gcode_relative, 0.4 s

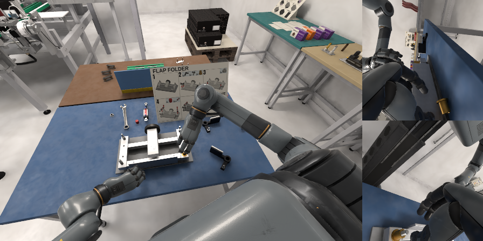R 377 -188 131, 10 23 -97, -68 73 11, 31, tips 17 23 124, 26 70 125, 6 71 125, -13 40 66. L 394 41 56, 66 -35 -67, 28 94 -22, 20, tips 17 -21 123, 26 -72 125, 6 -44 75, -13 -40 67. Base. Head -27 50. Camera 119 -34 657, 57 -28 -77, -45 -89 0

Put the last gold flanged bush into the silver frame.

T1 G91 G1 X0.0 Y0.0 Z0.0 A0.0 B0.0 C0.0 S31.2
T2 G91 G1 X1.5 Y-0.2 Z-4.1
